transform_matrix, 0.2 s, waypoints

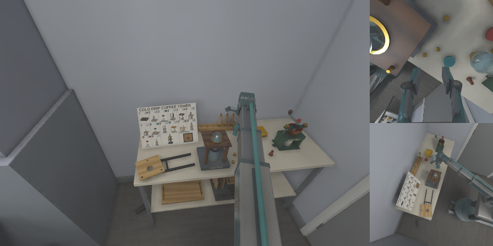R 739 -241 240, -1 1 -100, 65 -76 -1, 41. Camera 40 160 921, 76 -9 -64, -11 -99 0
matrix: 0.763 0.646 -0.007 0.739 0.646 -0.763 0.006 -0.241 -0.001 -0.009 -1.000 0.240; gripper: 0.041

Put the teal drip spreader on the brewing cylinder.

matrix: 0.761 0.649 0.001 0.738 0.649 -0.761 0.004 -0.300 0.004 -0.002 -1.000 0.208; gripper: 0.078
